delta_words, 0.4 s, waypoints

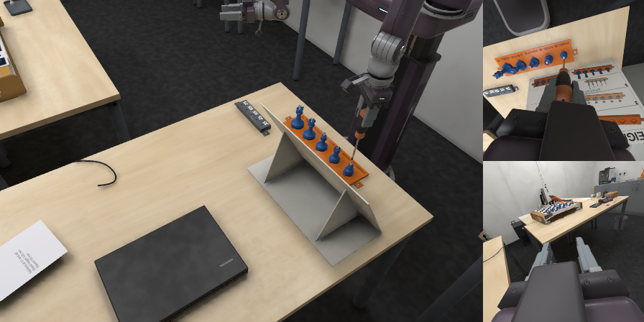R -65 687 1386, -99 9 7, 7 0 100, 50. L 349 690 779, 0 100 0, 14 0 -99, 29. Base. Camera 942, 0 75 67, 100 0 0

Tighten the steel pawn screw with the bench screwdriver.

R down 1 away 7 cw 1 L right 1 down 3 near 2 ccw 2 close 3 B500500500
